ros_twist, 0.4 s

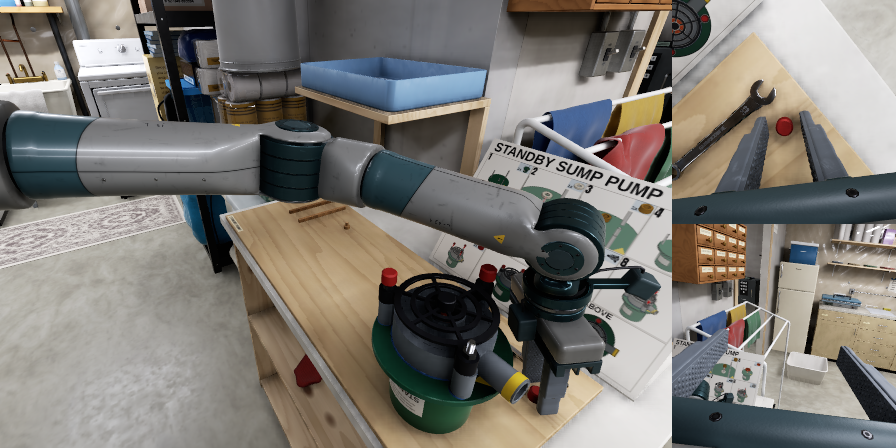R 520 -382 536, 98 19 -7, 18 -98 -3, 128. L 706 -167 30, 14 -9 -99, -54 -84 0, 38. Base. Camera 298 -293 491, 44 74 -50, 86 -52 -1

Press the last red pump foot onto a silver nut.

right_twist: {linear: {x: 0.000, y: 0.000, z: 0.000}, angular: {x: 0.00, y: 0.00, z: 0.00}}
right_gripper: {position: 0.128}
left_twist: {linear: {x: -0.002, y: -0.001, z: -0.002}, angular: {x: 0.00, y: 0.01, z: 0.00}}
left_gripper: {position: 0.000}
cmd_vel: {linear: {x: 0.000, y: 0.000}, angular: {z: 0.000}}
